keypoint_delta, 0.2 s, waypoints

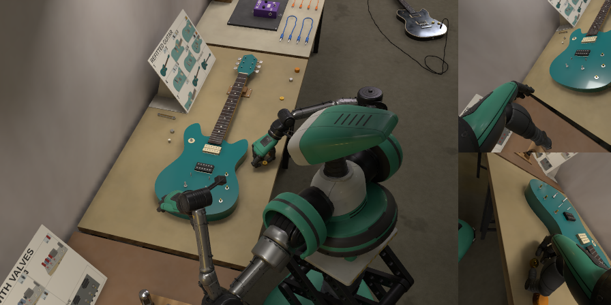R 100 1405 1222, 0 100 1, -87 0 -50, 17, tips 17 25 106, 17 69 107, 6 44 74, -10 40 66, -21 39 59. L -171 1142 795, 0 100 0, 70 0 -72, 96, tips 15 12 123, 21 -106 124, 4 -106 125, -13 -107 122, -28 -104 102. Base. Camera 1400, -2 74 68, 100 3 0

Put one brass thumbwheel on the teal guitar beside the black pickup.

R501500502506500502498500498t501498500i499502502m500500501r500500500l500501500 L499499501 B500500500
